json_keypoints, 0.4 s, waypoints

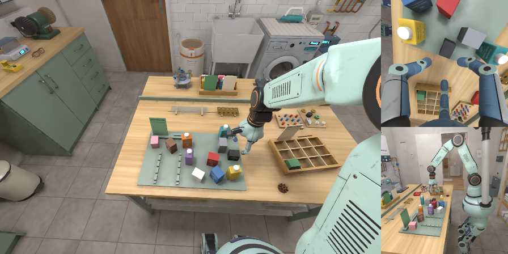R 397 4 133, -1 0 -100, 99 -17 -1, 58, tips 0 -37 146, 32 19 146, -32 18 146. Base. Camera 47 214 683, 62 3 -78, 5 -100 0
{"arm": {"points": [398.2, 4.2, 253.5, 358.7, 10.6, 133.7, 436.0, -2.8, 133.2], "thumb": [0.0, -37.4, 146.2], "index": [32.3, 18.5, 146.4], "middle": [-32.1, 18.3, 146.1]}, "base": [0.0, 0.0, 0.000]}

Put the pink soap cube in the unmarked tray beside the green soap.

{"arm": {"points": [418.7, 156.9, 265.9, 379.4, 158.6, 146.0, 457.8, 154.6, 145.9], "thumb": [0.0, -37.5, 146.2], "index": [32.4, 18.7, 146.3], "middle": [-32.1, 18.4, 146.0]}, "base": [-0.1, -0.2, 0.000]}
